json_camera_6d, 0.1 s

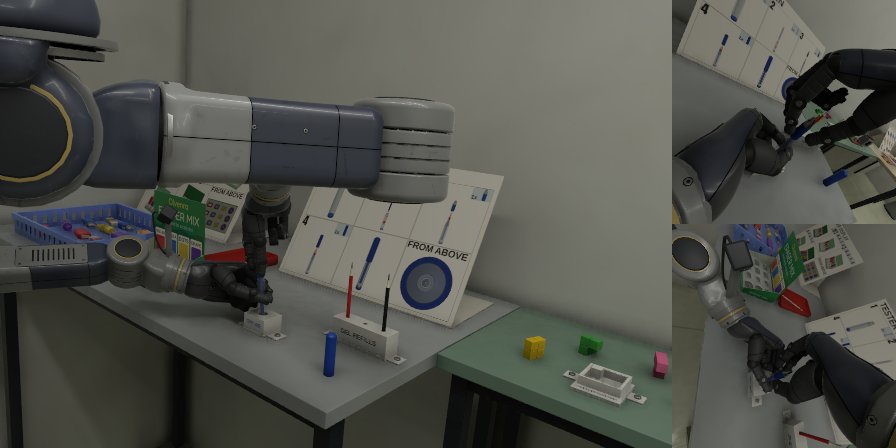R -124 65 930, 3 97 23, -28 -21 94, 17, tips 15 31 125, 24 63 126, 6 63 126, -10 40 65, -21 39 59. L -114 122 937, 77 43 -47, -57 13 -81, 0, tips 17 -43 121, 18 -49 122, 7 -45 62, -10 -43 55, -22 -42 51. Base. Camera 1248, 8 -97 -22
{"right": {"position": [-0.124, 0.065, 0.930], "rotation": [-0.961, 0.088, -0.262, -0.275, -0.211, 0.938], "gripper": 0.017, "thumb": [0.015, 0.031, 0.125], "index": [0.024, 0.063, 0.126], "middle": [0.006, 0.063, 0.126], "ring": [-0.010, 0.040, 0.065], "little": [-0.021, 0.039, 0.059]}, "left": {"position": [-0.114, 0.122, 0.937], "rotation": [0.285, -0.892, -0.349, -0.570, 0.135, -0.811], "gripper": 0.000, "thumb": [0.017, -0.043, 0.121], "index": [0.018, -0.049, 0.122], "middle": [0.007, -0.045, 0.062], "ring": [-0.010, -0.043, 0.055], "little": [-0.022, -0.042, 0.051]}, "base": [0.000, 0.000, 0.000]}

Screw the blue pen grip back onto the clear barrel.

{"right": {"position": [-0.124, 0.065, 0.931], "rotation": [-0.843, 0.130, -0.521, -0.537, -0.176, 0.825], "gripper": 0.015, "thumb": [0.015, 0.031, 0.125], "index": [0.024, 0.063, 0.125], "middle": [0.006, 0.062, 0.126], "ring": [-0.010, 0.040, 0.066], "little": [-0.021, 0.040, 0.059]}, "left": {"position": [-0.121, 0.121, 0.948], "rotation": [0.287, -0.894, -0.345, -0.557, 0.137, -0.819], "gripper": 0.000, "thumb": [0.021, -0.072, 0.105], "index": [0.024, -0.021, 0.105], "middle": [0.007, -0.045, 0.062], "ring": [-0.010, -0.044, 0.055], "little": [-0.021, -0.041, 0.051]}, "base": [0.000, 0.000, 0.000]}
